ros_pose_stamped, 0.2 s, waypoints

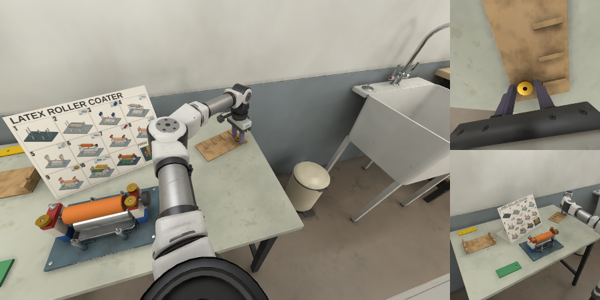R 840 -245 25, 1 0 -100, 94 34 1, 38. Base. Head -15 45. Camera 248 -22 580, 68 -19 -71, -26 -96 0
pose: {position: {x: 0.8397, y: -0.2455, z: 0.0250}, orientation: {x: 0.575, y: 0.818, z: 0.003, w: 0.005}}
gripper: {position: 0.0381}
base: {forward: 0.0000, left: 0.0000, turn_left: 0.000}
head: {pan: -0.268, tilt: 0.788}

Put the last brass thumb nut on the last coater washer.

pose: {position: {x: 0.8393, y: -0.2447, z: 0.0256}, orientation: {x: 0.575, y: 0.818, z: 0.003, w: 0.005}}
